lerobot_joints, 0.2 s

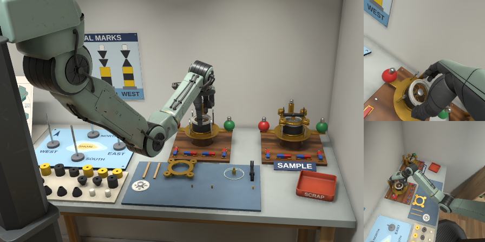R joints -7 34 79 15 -79 -23, 758 148 133, 0 0 -100, 85 52 0, 90, tips 19 2 149, 31 110 150, 8 110 149, -13 48 80. Torso joints 666. Base. Camera -397 -781 878, 66 59 -46, 64 -76 -6
{"j1.pos": -6.5, "j2.pos": 34.0, "j3.pos": 78.9, "j4.pos": 15.1, "j5.pos": -79.1, "j6.pos": -23.3, "grip.pos": 78, "thumb_x.pos": 19.5, "thumb_y.pos": 1.5, "thumb_z.pos": 148.7, "index_x.pos": 30.8, "index_y.pos": 110.5, "index_z.pos": 149.8, "middle_x.pos": 7.9, "middle_y.pos": 110.5, "middle_z.pos": 149.4, "ring_x.pos": -13.4, "ring_y.pos": 48.0, "ring_z.pos": 79.5, "t1.pos": 666.0, "forward.pos": 0.0, "left.pos": 0.0, "turn_left.pos": 0.0}

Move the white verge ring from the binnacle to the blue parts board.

{"j1.pos": -6.5, "j2.pos": 33.6, "j3.pos": 78.3, "j4.pos": 15.1, "j5.pos": -78.0, "j6.pos": -23.6, "grip.pos": 78, "thumb_x.pos": 19.1, "thumb_y.pos": 1.6, "thumb_z.pos": 148.7, "index_x.pos": 30.7, "index_y.pos": 110.7, "index_z.pos": 149.8, "middle_x.pos": 7.9, "middle_y.pos": 110.6, "middle_z.pos": 149.4, "ring_x.pos": -13.4, "ring_y.pos": 48.1, "ring_z.pos": 79.0, "t1.pos": 666.0, "forward.pos": -0.1, "left.pos": 0.0, "turn_left.pos": 0.0}
